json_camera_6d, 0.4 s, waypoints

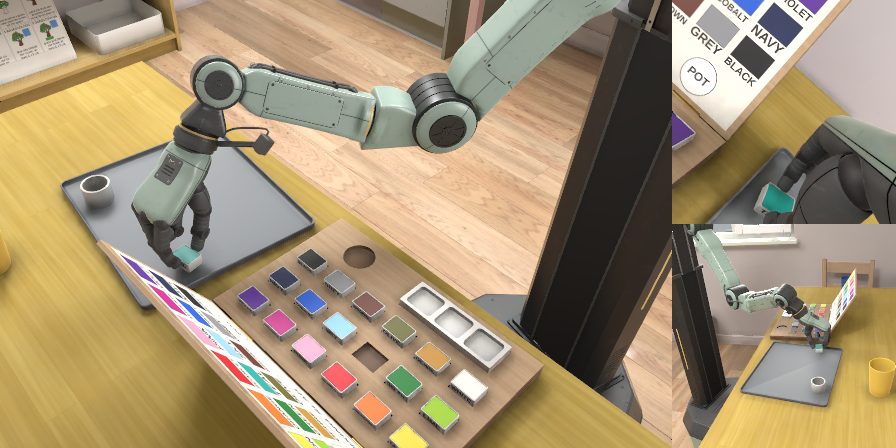R -232 41 978, 0 73 68, -63 53 -57, 12, tips 20 34 148, 21 78 150, 8 52 83, -14 48 74. Base. Camera 1607, 0 -73 -68
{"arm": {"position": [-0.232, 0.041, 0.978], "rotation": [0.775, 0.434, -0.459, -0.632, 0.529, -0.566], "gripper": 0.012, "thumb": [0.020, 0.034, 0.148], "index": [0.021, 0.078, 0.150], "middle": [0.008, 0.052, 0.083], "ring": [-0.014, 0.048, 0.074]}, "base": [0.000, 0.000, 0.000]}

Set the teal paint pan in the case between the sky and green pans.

{"arm": {"position": [-0.176, 0.041, 0.929], "rotation": [0.768, 0.441, -0.464, -0.641, 0.526, -0.559], "gripper": 0.000, "thumb": [0.021, 0.040, 0.147], "index": [0.020, 0.074, 0.149], "middle": [0.008, 0.053, 0.078], "ring": [-0.014, 0.049, 0.070]}, "base": [0.000, 0.000, -0.001]}
